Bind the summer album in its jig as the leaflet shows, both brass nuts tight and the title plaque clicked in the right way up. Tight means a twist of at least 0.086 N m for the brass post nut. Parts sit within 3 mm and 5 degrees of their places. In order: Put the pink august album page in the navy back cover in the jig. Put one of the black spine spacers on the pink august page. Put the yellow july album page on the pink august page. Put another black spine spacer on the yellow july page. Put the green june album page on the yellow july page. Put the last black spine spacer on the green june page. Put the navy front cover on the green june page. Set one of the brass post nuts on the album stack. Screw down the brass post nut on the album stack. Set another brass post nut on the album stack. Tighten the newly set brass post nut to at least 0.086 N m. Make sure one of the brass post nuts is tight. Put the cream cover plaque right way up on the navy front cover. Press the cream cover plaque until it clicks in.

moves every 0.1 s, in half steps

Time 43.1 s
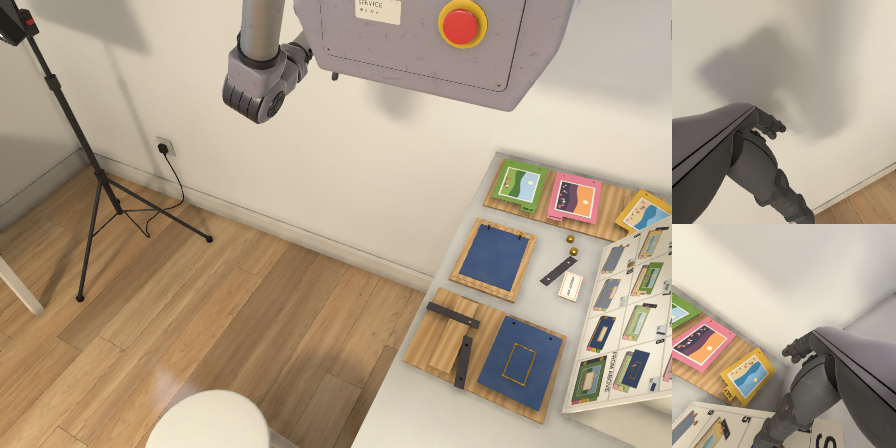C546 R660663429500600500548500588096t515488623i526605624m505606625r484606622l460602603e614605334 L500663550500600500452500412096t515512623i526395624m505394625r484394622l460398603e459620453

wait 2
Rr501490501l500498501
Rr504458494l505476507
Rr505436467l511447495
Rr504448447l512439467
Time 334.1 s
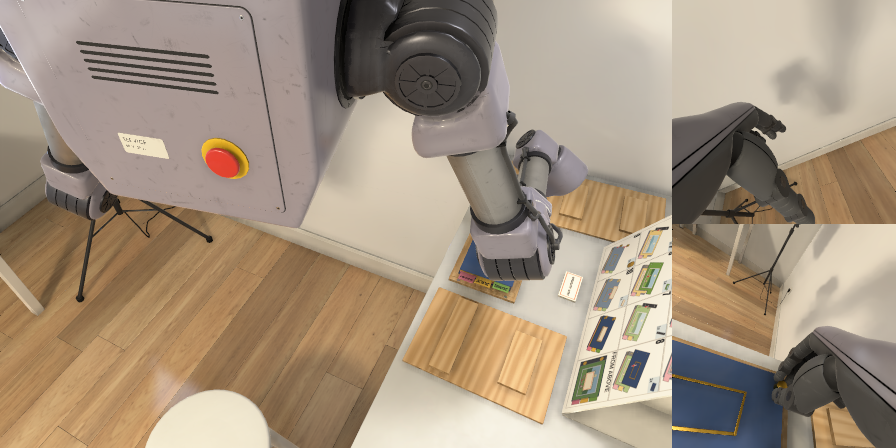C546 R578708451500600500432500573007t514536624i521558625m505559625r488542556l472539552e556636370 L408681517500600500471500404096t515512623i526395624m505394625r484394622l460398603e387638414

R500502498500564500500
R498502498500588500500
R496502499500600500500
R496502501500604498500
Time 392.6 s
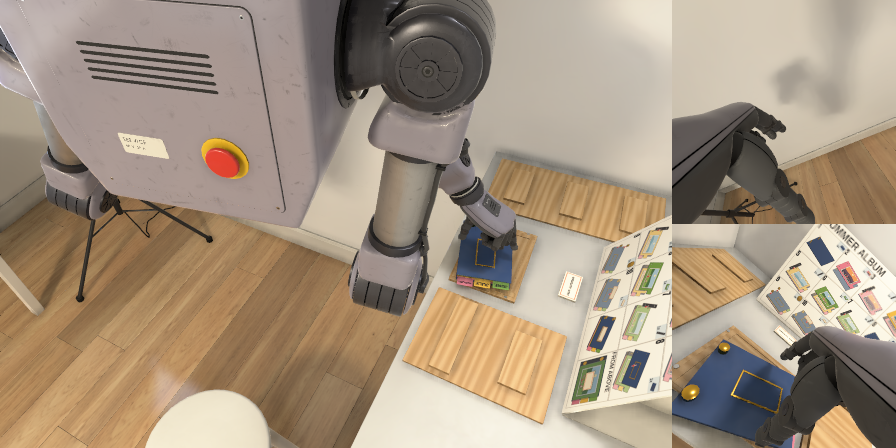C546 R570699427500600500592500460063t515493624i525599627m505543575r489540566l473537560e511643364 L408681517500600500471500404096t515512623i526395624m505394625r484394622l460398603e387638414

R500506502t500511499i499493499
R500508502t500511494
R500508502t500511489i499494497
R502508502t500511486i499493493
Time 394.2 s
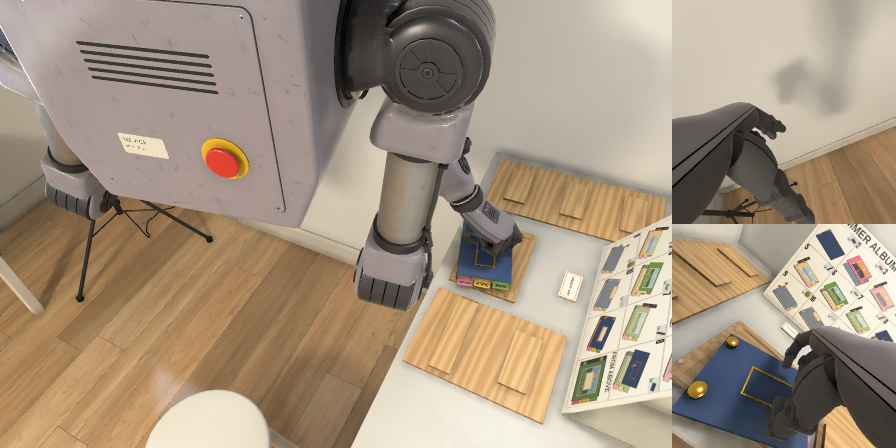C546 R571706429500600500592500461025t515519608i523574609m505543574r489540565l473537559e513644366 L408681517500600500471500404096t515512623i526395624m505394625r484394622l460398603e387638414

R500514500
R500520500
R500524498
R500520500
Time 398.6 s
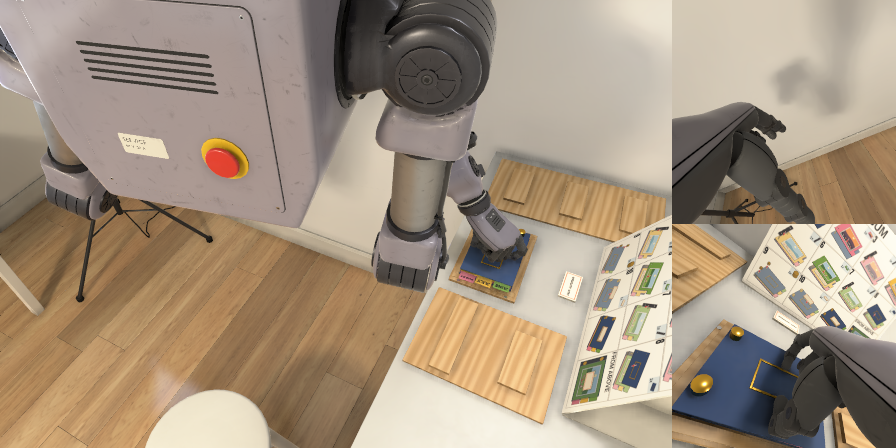C546 R575713429500600500579500438021t514522608i523571610m505545563r488543556l472540551e519644374 L408681517500600500471500404096t515512623i526395624m505394625r484394622l460398603e387638414

R500502500
hold
Rt503512496r500500499
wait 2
Rt502506499i500494498
Rt499500500i500499500r500500501
Rt500499500i500501500
hold
Rt500498500i500502500
Rt500498500i500502500
Rt500496500i500504500
Rt500497500i500504500
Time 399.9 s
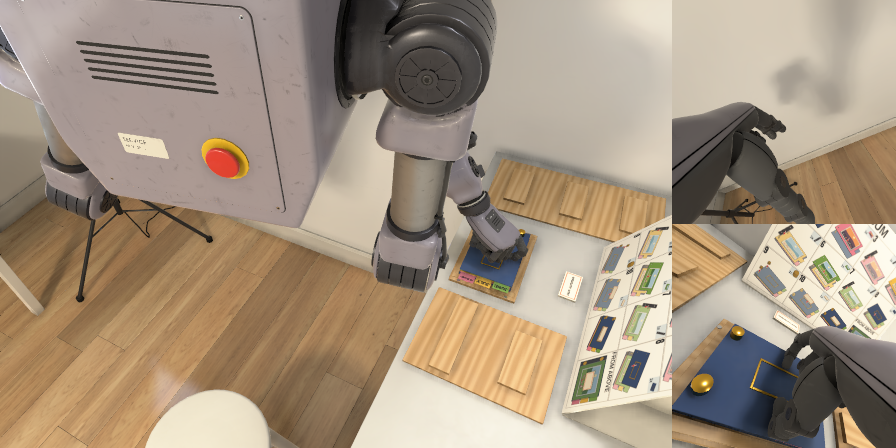C546 R575713429501600500579500438024t514520608i523573609m505545563r488543556l472540551e519643374 L408681517500600500471500404096t515512623i526395624m505394625r484394622l460398603e387638414

Ri500504500
hold
R500496500
R500488500
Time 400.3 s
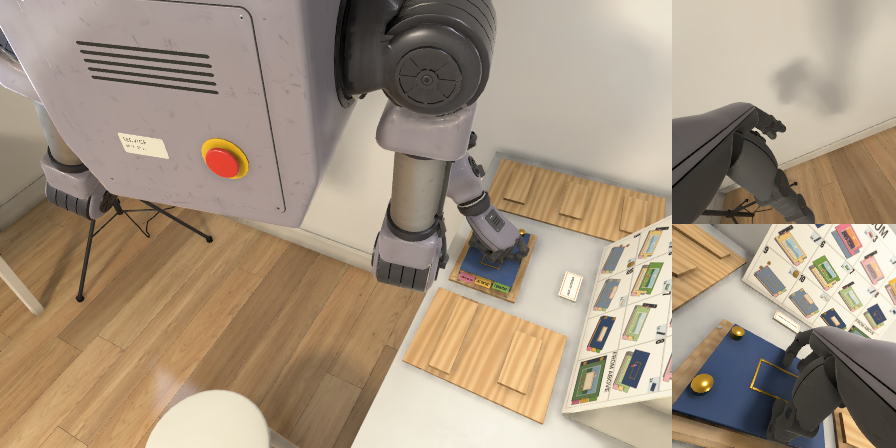C546 R575713429501600500579500438028t514518608i524577609m505545563r488543556l472540551e519644374 L408681517500600500471500404096t515512623i526395624m505394625r484394622l460398603e387638414

R502476502i500499500m500499504r500499503l500499503
R507460505t501499500i500498500m500499506r500498506l500499504
R511452509r500498507l500499504
R516456512m500500506r500499505l500499504
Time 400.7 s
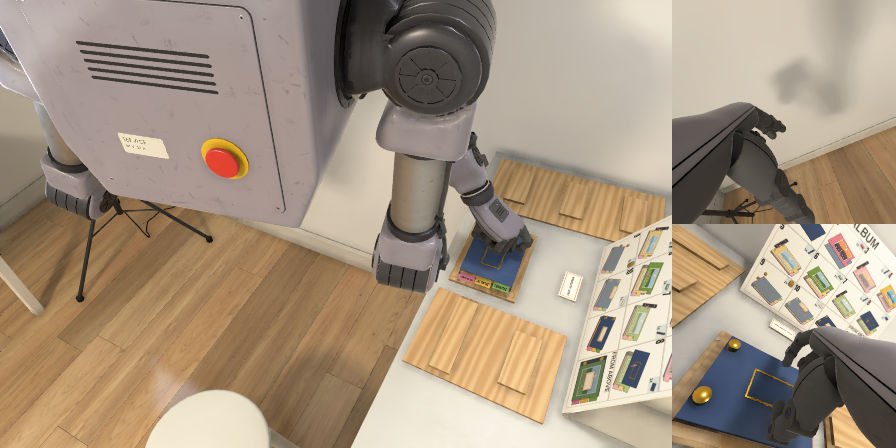C546 R577705430500600500579500438028t515517608i524576609m505544568r489541562l473539555e520644374 L408681517500600500471500404096t515512623i526395624m505394625r484394622l460398603e387638414

R514468510m500500505r500499504l500499504
R507484505m500499505l500499504
R500496502
hold
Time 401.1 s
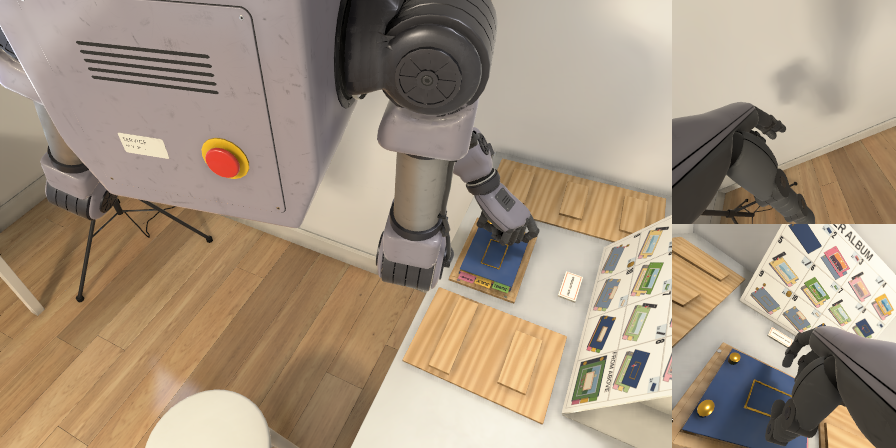C546 R578701431500600500579500438027t515517608i524575609m505544573r489540565l473538559e521643374 L408681517500600500471500404096t515512623i526395624m505394625r484394622l460398603e387638414

hold
Rt500500501i500501502m500500501
Rt500496508i500507510m500501512
Rt500486514i501518515m500515535
Rt500475514i502524513m500537547
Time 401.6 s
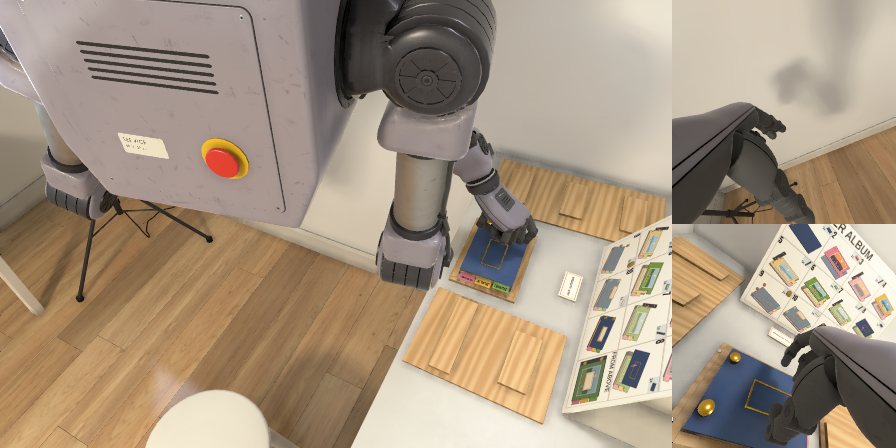C546 R578701431501600500579500438036t515513616i524584620m505544588r489540566l473538560e521643375 L408681517500600500471500404096t515512623i526395624m505394625r484394622l460398603e387638414

Rt500475507i502519506m500558538
Rm500544518
Ri500504498m500529502
Rm500512499
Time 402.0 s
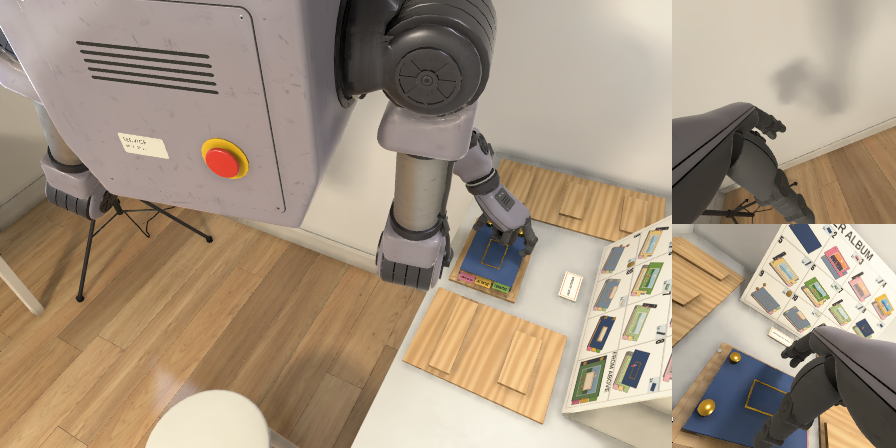C546 R578701431501600500579500438096t515488623i526602626m505599626r489540566l473538560e521643375 L408681517500600500471500404096t515512623i526395624m505394625r484394622l460398603e387638414

hold
R502500502t500503501i500499500m500494500
R505500503498498500500t500507502i500496500m500489500
R507500507498496500500t500510501i499493499m500488500
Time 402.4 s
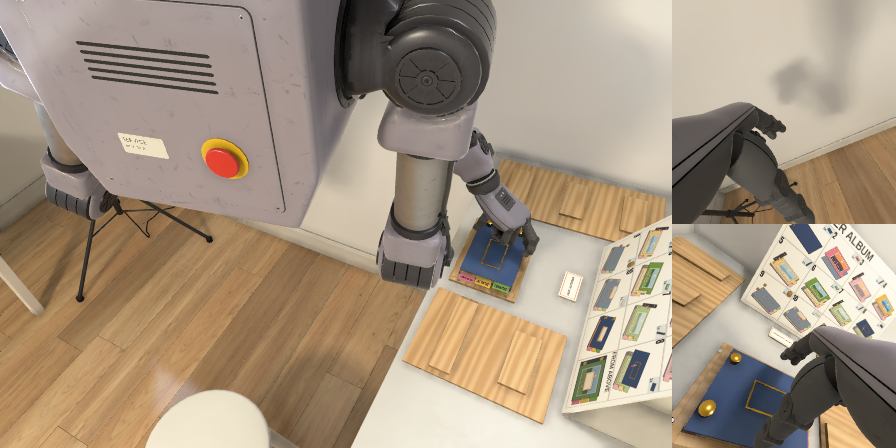C546 R579701432500600500579499439093t515490624i525597627m505599625r489540566l473538560e521643375 L408681517500600500471500404096t515512623i526395624m505394625r484394622l460398603e387638414

R509502509500494500500t500511501i500495499m500490500
R514502510500492498500t500511500i500497498m500490500
R516502512500490498500t500510500i500496499m500490500
R516500514500490498500t500510500i499493500m500489500
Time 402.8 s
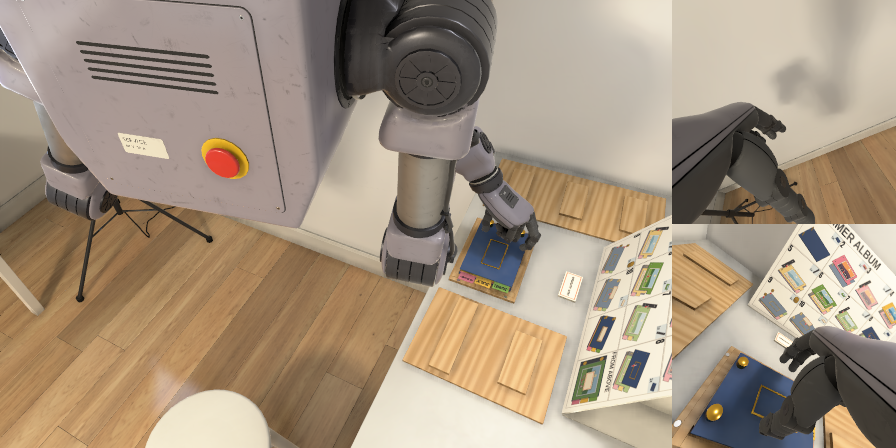C546 R581701434501600499582499443070t515504625i525591626m505586625r489540566l473538560e523643376 L408681517500600500471500404096t515512623i526395624m505394625r484394622l460398603e387638414

R516500514500492498500t500510500i499491500m500489500
R516500514500492498500t500510500i499490500m500489500
R516500514500490498500t500509500i499490500m500489500
R516500514500490500500t500509500i499489500m500495500
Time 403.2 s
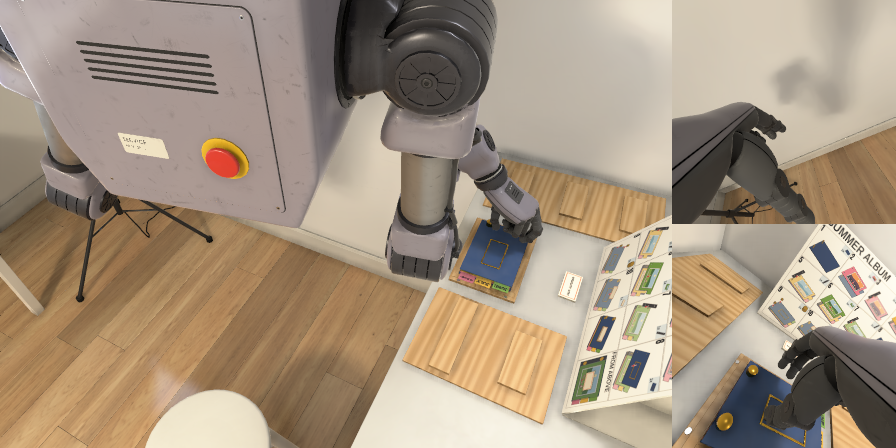C546 R584701437502600499585498448048t515514625i524581626m505574625r489540566l473538560e525643378 L408681517500600500471500404096t515512623i526395624m505394625r484394622l460398603e387638414

R516502512500490500500t500510500i499489500m500495500
R516502514500490498500t500501499i500498499
R516500514498490498500t501508498i500496499m500493498r500500499l500500498
R516500514500492498500t500502500i500497500m500499500r500500501l500499500
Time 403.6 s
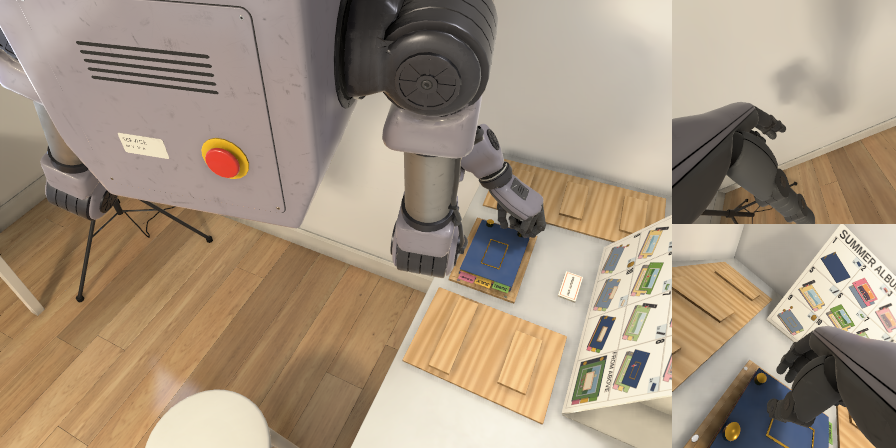C546 R588702440503600498589496456032t515523624i523572625m505567625r489540565l473538559e527643380 L408681517500600500471500404096t515512623i526395624m505394625r484394622l460398603e387638414

R518502514500492498500t500501500i500499500m500499500
R514502510500492498500t500507498i500496499m500497499r500501499l500500499
R512500511500492498500t500501500i500499500m500501500r500501500l500501500
R509500509500494500500t500505500i500497500m500499500r500500499
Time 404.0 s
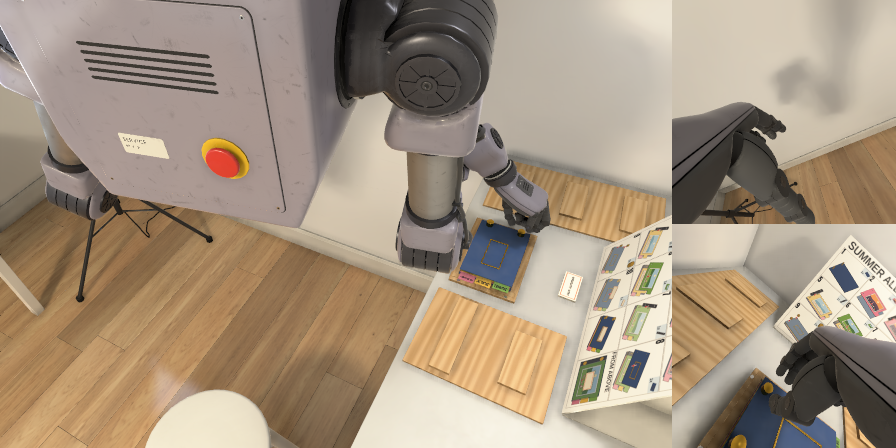C546 R592702442505600498592495461022t515529623i522567625m505564624r489541565l473538558e529642381 L408681517500600500471500404096t515512623i526395624m505394625r484394622l460398603e387638414

R509500509500494500500t501509498i500495499m500496499r500500498l500500498
R507500505t500499500i500501500m500501500r500500501l500500501
Rt500496501i500502501m500503501r500500501
Rt499493502i500503501l500500502
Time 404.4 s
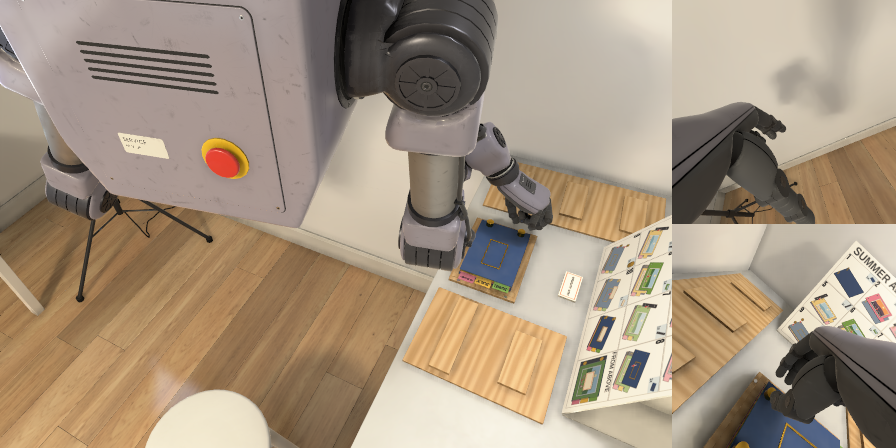C546 R593702443505600498593495463021t516530623i522567625m505565625r489540566l473538559e530642382 L408681517500600500471500404096t515512623i526395624m505394625r484394622l460398603e387638414

hold
hold
R500506500t500501500i500499500m500499500
R500514498t500501500
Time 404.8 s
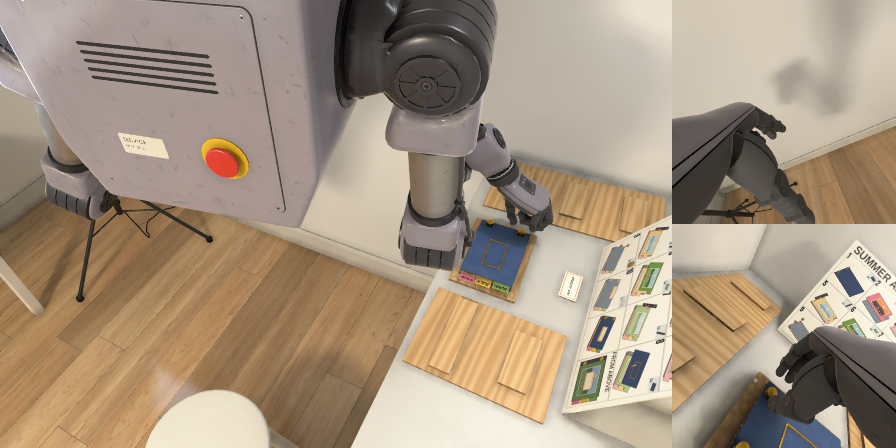C546 R593703443505600498593495463025t515527624i522567625m505567625r489540566l473538560e530642382 L408681517500600500471500404096t515512623i526395624m505394625r484394622l460398603e387638414

R500520498
R500524498
R500522500
R500518500
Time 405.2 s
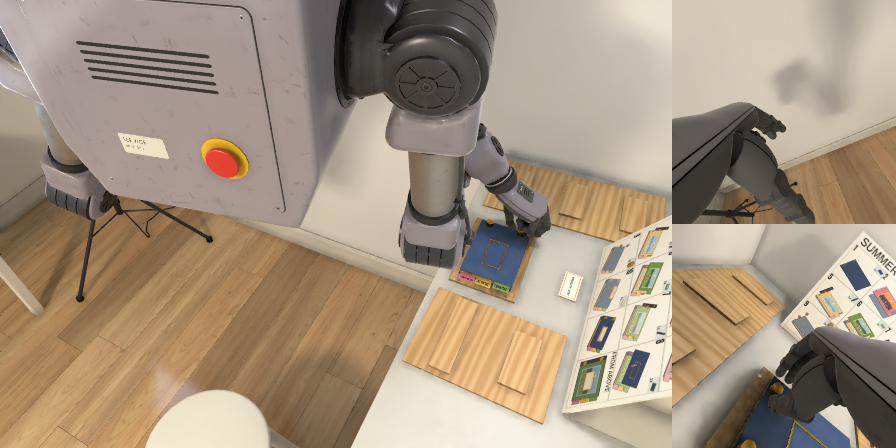C546 R593707443505600498593495463024t515527624i522567625m505566625r489540566l473538560e530642382 L408681517500600500471500404096t515512623i526395624m505394625r484394622l460398603e387638414

R500512500
R500508500
hold
R500504500
Rt500502500i500498500m500498500
Rt501505500i500495500m500495500
